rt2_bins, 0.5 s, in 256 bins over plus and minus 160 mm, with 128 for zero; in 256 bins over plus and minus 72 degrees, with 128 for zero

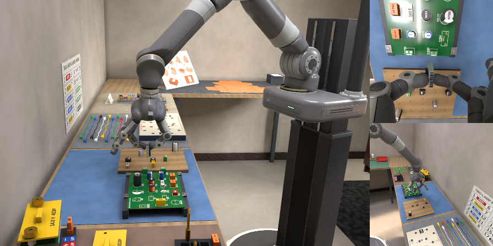R 660 -33 100, 3 -2 -100, 94 -35 3, 5, tips 0 -16 157, 30 106 171, 0 12 160, -30 106 170. Base. Camera 1043 994 518, -43 -85 -29, -90 44 3

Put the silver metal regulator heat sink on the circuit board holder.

0 169 159 105 128 128 128 254 128 128 128 128 128 128 128 128 128 128 128 128 128 128 128
